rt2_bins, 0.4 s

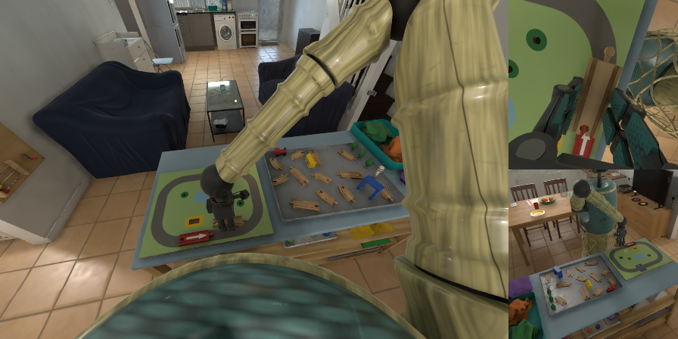R 397 126 90, 1 0 -100, -98 -21 -1, 39. Base. Camera 129 7 661, 68 6 -73, 9 -100 0

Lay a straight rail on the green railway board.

0 117 141 109 129 128 138 188 128 128 128
